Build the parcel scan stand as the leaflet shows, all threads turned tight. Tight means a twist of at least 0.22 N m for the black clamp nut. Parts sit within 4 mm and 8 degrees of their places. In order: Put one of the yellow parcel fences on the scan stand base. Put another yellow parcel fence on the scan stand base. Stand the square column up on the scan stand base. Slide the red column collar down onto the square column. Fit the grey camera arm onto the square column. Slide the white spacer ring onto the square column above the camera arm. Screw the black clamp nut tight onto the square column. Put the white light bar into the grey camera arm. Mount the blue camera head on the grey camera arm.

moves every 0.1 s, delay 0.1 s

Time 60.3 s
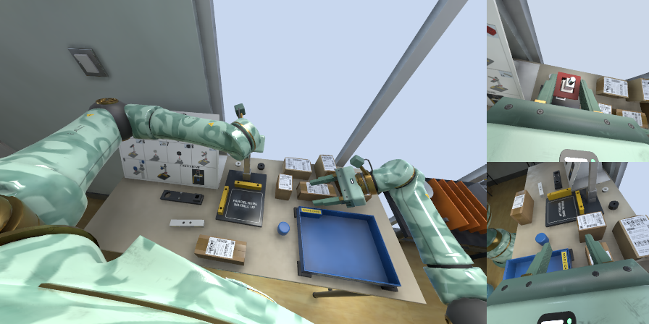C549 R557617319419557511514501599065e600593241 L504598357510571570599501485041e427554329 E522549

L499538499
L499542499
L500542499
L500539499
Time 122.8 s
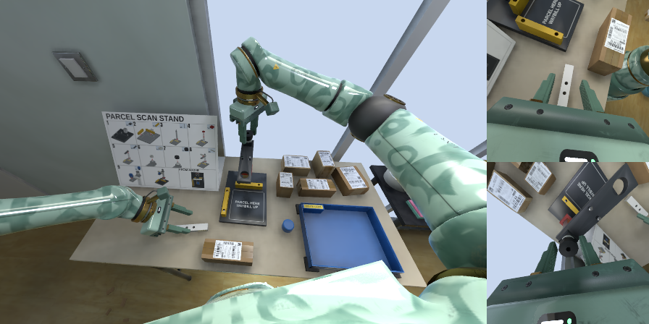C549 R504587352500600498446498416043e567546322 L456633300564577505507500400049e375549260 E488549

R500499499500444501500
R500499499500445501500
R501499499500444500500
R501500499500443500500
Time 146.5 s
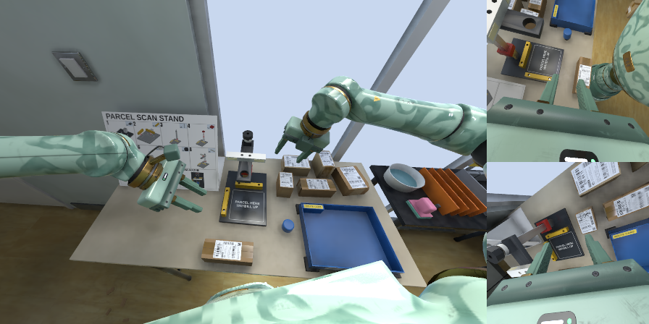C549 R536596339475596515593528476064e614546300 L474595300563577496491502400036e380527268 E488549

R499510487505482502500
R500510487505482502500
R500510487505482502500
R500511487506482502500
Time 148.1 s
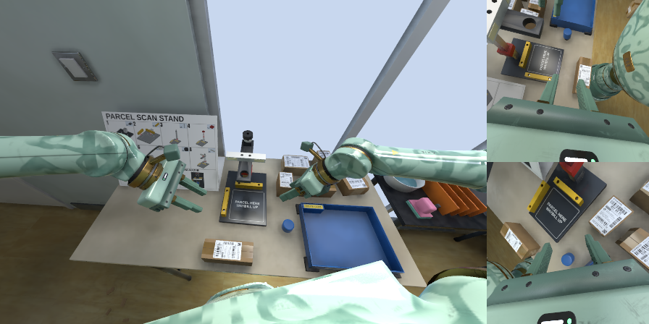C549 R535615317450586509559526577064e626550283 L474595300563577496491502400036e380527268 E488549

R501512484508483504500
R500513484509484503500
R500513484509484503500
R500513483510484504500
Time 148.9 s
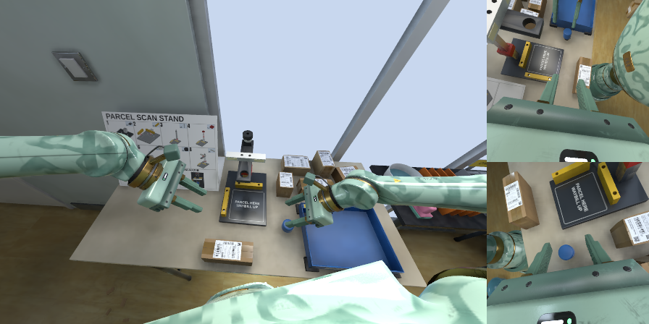C549 R535625304439579505518507598064e629551276 L474595300563577496491502400036e380527268 E488549

R501506492505493502500
R500503496
R499501498501499500500
hold
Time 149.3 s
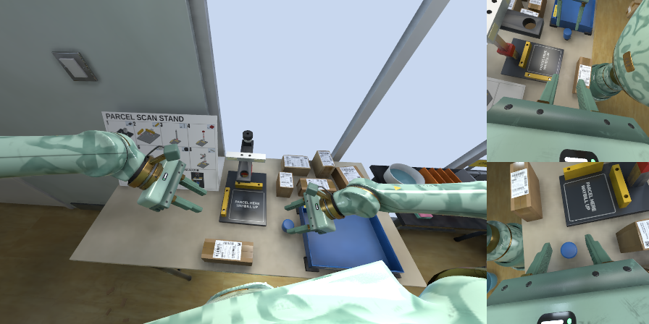C549 R535628301436577504506500600064e630552275 L474595300563577496491502400036e380527268 E488549

hold
R501509499499500500500
R501518498
R500521498
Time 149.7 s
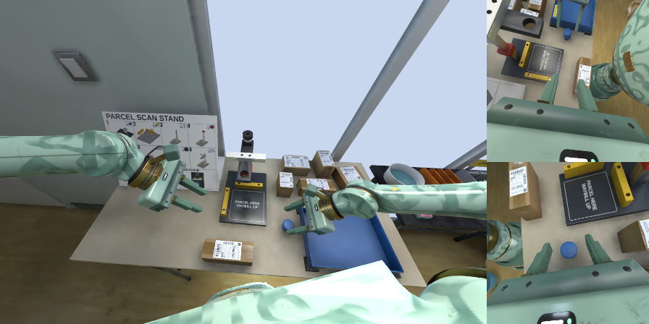C549 R536631300436577503506500600064e630552276 L474595300563577496491502400036e380527268 E488549

R500519499
R501517498e495506506
R501514499
R500508500500500500500
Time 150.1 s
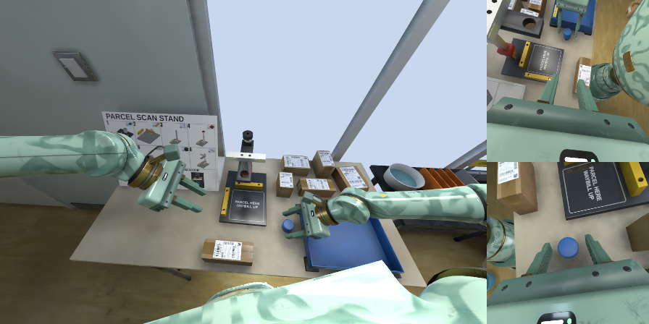C549 R536639300436577503506501600064e628556278 L474595300563577496491502400036e380527268 E488549

hold
hold
R500500500500500500460
R500500500500500500460
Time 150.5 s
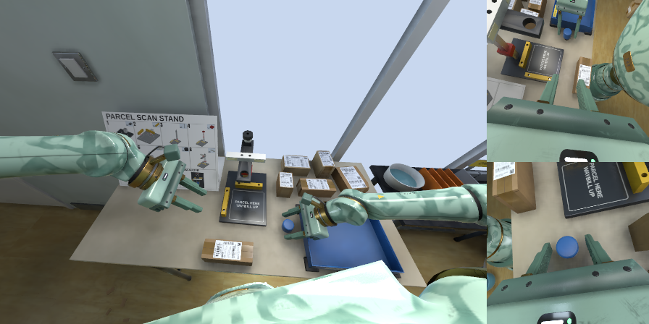C549 R536640300436577503506501600064e627557278 L474595300563577496491502400036e380527268 E488549

R500500500500500500460
R500499499500500500464
hold
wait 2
R499487501
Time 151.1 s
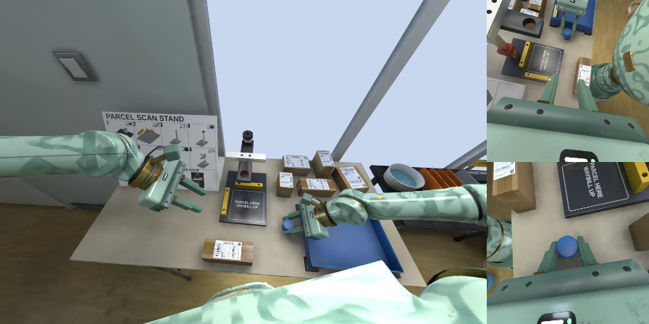C549 R536640300436577503506501600036e627557278 L474595300563577496491502400036e380527268 E488549

R497473503
R491461508
R484454513
R479450517500501500500
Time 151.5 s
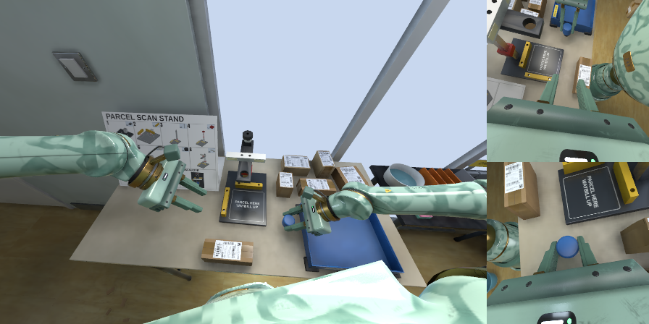C549 R535633301436577503506501600036e628554278 L474595300563577496491502400036e380527268 E488549

R476449518
R475450519
R475450519500501500500
R476450520
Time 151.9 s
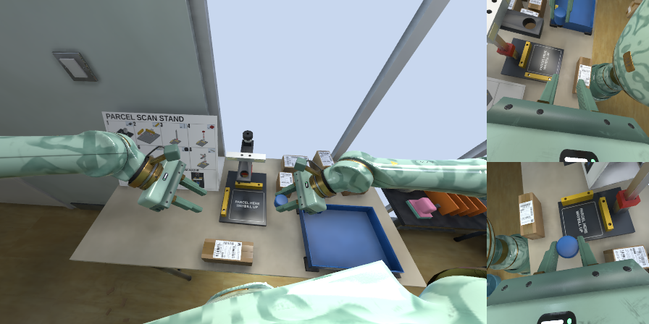C549 R525610309436577504507501600036e626551283 L474595300563577496491502400036e380527268 E488549

R476450520e483489527
R476452519500501501500e481487527
R478457517e482487524
R483473512
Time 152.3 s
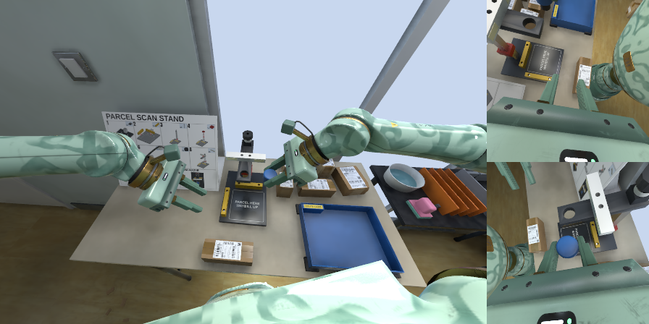C549 R515590317437577504508501600036e619547294 L474595300563577496491502400036e380527268 E488549

R489490508
hold
R499500501
hold
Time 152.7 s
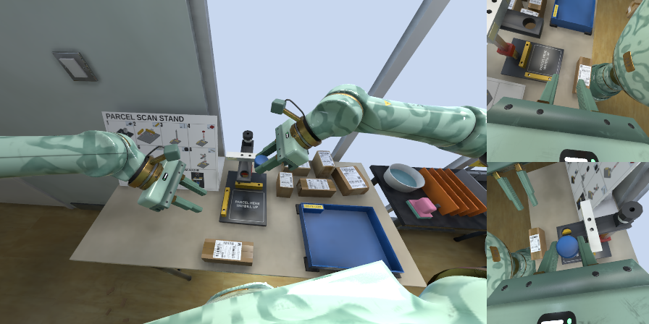C549 R510583321436577505509501600036e615545299 L474595300563577496491502400036e380527268 E488549

hold
hold
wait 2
R493500499
R486500499
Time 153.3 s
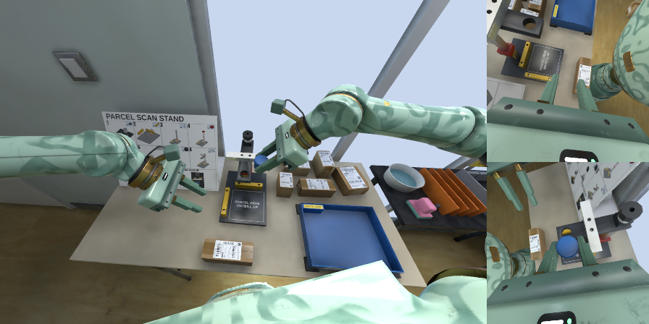C549 R510583321436577505509501600036e614545299 L474595300563577496491502400036e380527268 E488549

R479500499
R477501499501501499500
R481501499
R487501499501500500500
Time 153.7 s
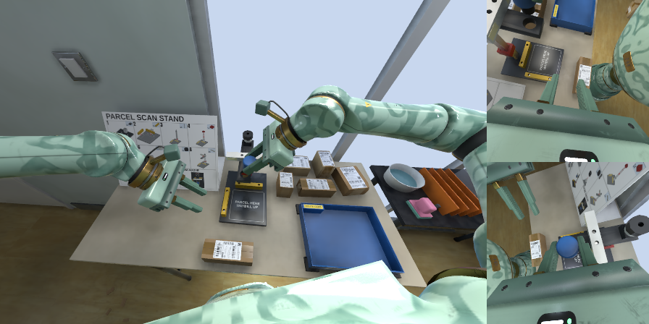C549 R501584320437577506509500600036e608546305 L474595300563577496491502400036e380527268 E488549

R493504499
R498509499
R500511500
R501511500
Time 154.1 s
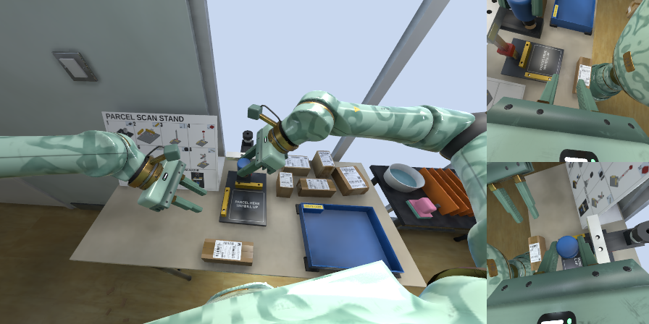C549 R499586320437577506509500600036e605548307 L474595300563577496491502400036e380527268 E488549

hold
R500502499
hold
hold
R500502500
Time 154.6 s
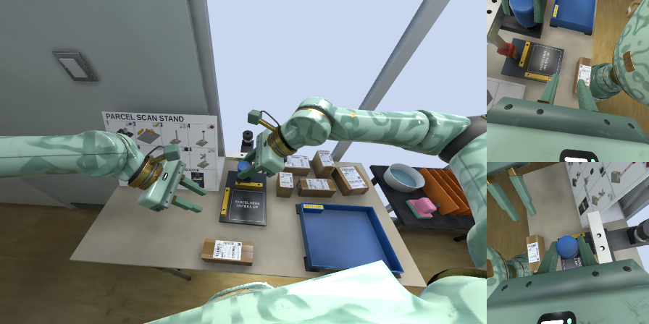C549 R499589320437577506509500600036e605549307 L474595300563577496491502400036e380527268 E488549

R500505500
R500506500
R500505500
hold
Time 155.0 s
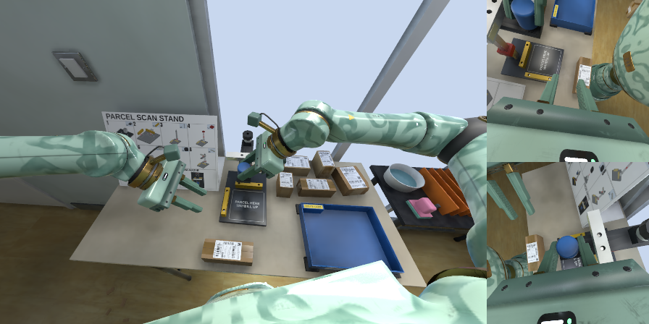C549 R499591321437577506509500600036e605550307 L474595300563577496491502400036e380527268 E488549

hold
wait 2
R501501499
R501502499
hold
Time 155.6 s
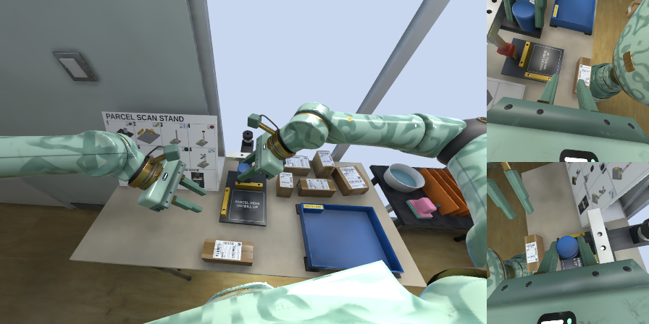C549 R499592321437577506509500600036e605551307 L474595300563577496491502400036e380527268 E488549

R500501500
hold
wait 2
R501500500499500500516
hold
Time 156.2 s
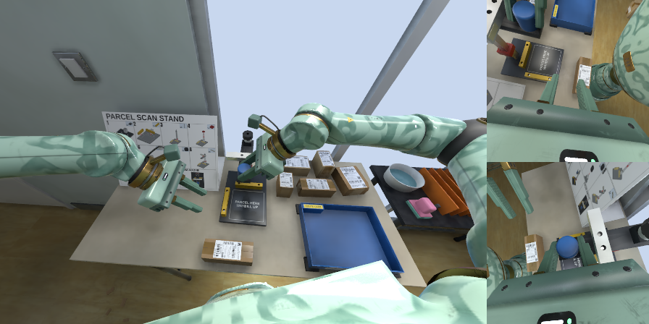C549 R499592321436577506509500600036e605551307 L474595300563577496491502400036e380527268 E488549

hold
hold
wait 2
R505490499
R511480499500500499506
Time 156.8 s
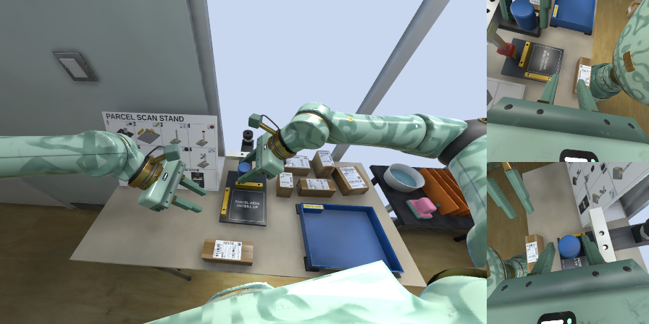C549 R499591321436577505509501600052e605551306 L474595300563577496491502400036e380527268 E488549

R519473498
R527474497500500500512
R536478496
R541483496500500500505
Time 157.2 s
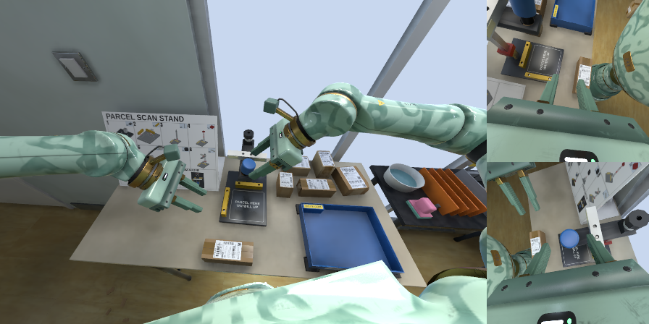C549 R506582320437577506509500600070e612545302 L474595300564577496491502400036e380527268 E488549

R535488497
R525492498
R512496499
hold
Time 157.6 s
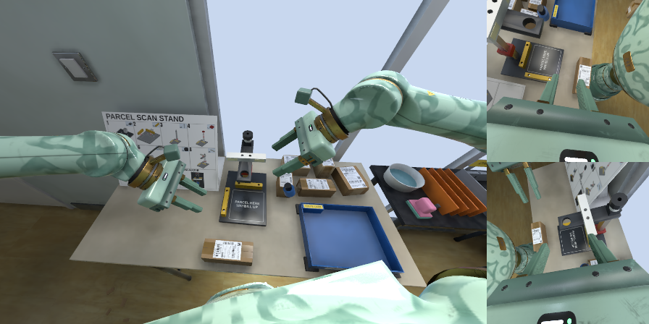C549 R521577319437577506509500600075e622542291 L474595300564577496491502400036e380527268 E488549

R500500500
hold
hold
hold
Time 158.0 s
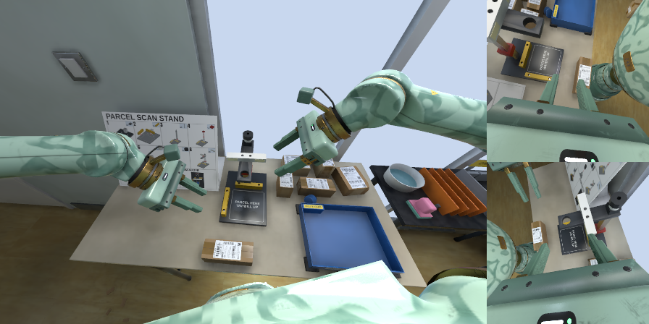C549 R521576319437577505509500600075e623541290 L474595300563577496491502400036e380527268 E488549

hold
hold
hold
R504502499501497498500
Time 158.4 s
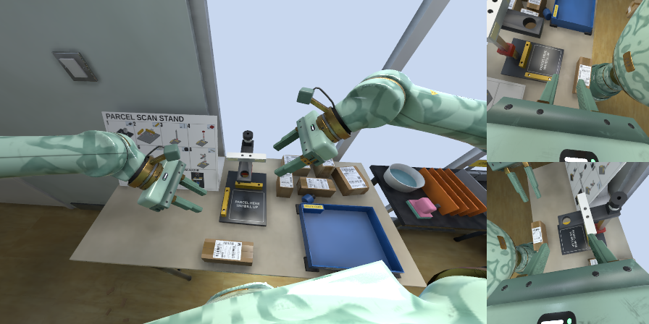C549 R521577319437577505509500600075e623541290 L474595300563577496491502400036e380527268 E488549

R508505499502494495500
R513508500503490491500
R515510500504487488500
R517512500504486487500
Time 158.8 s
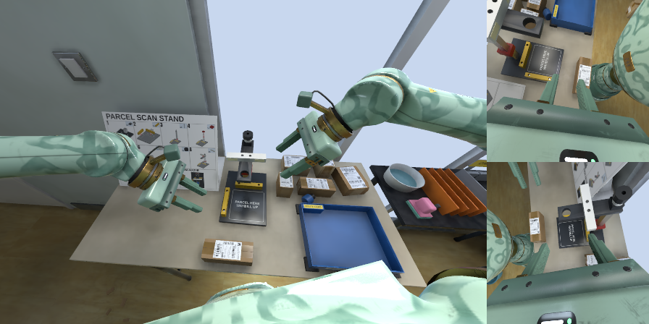C549 R524579319442581503501497600075e623541290 L474595300563577496491502400036e380527268 E488549

R517512500504486487503
R518512500504485487500
R518511500504485487500
R518511500504485487500
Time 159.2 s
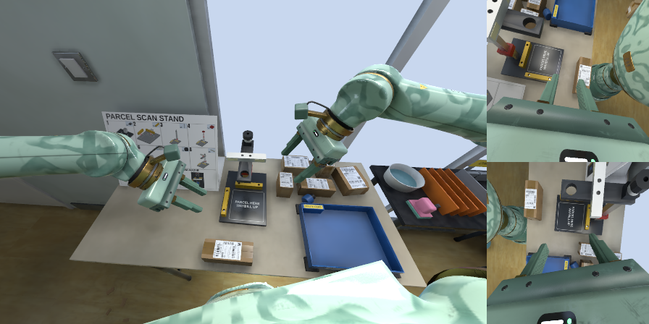C549 R532584319460591496476493597078e621540293 L474595300563577496491502400036e380527268 E488549

R518511501504486487500
R518511501504486487500
R518511501504486487500
R518511501505485487500
